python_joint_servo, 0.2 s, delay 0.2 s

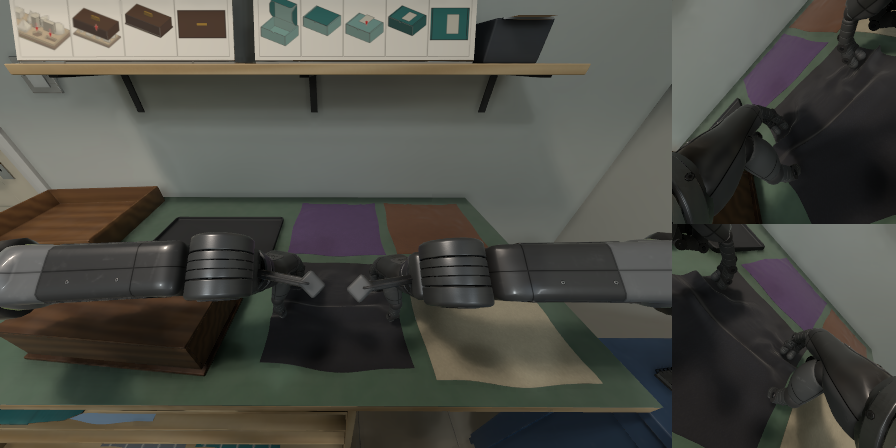R joints 113 43 -96 130 -119 78 -99, 451 -96 27, 2 0 -100, 98 19 2, 57, tips 15 12 124, 23 86 125, 6 84 125, -10 40 65, -21 39 59. L joints 109 43 -92 129 60 -79 77, 460 94 28, 3 0 -100, -98 22 -3, 61, tips 15 -10 124, 24 -86 126, 6 -86 125, -10 -40 66, -22 -39 59. Torso joints 175. Base. Head 0 26. Camera 175 0 412, 81 0 -59, 0 -100 0
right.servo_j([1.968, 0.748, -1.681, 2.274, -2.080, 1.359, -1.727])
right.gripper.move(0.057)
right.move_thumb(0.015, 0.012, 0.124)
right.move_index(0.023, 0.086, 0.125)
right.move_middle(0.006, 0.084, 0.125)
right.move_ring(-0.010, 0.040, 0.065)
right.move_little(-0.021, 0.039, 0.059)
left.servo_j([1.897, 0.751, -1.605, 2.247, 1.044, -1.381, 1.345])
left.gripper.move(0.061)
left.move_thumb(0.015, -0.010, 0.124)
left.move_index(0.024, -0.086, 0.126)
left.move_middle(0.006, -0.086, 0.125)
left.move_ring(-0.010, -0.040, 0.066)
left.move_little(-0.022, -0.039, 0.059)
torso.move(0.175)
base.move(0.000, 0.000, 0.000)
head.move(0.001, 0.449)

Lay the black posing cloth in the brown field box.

right.servo_j([1.957, 0.746, -1.689, 2.273, -2.109, 1.354, -1.719])
right.gripper.move(0.060)
right.move_thumb(0.015, 0.009, 0.124)
right.move_index(0.023, 0.084, 0.125)
right.move_middle(0.006, 0.083, 0.125)
right.move_ring(-0.011, 0.040, 0.066)
right.move_little(-0.021, 0.038, 0.060)
left.servo_j([1.887, 0.748, -1.610, 2.246, 1.030, -1.377, 1.350])
left.gripper.move(0.060)
left.move_thumb(0.015, -0.009, 0.124)
left.move_index(0.024, -0.085, 0.126)
left.move_middle(0.006, -0.084, 0.125)
left.move_little(-0.021, -0.038, 0.059)
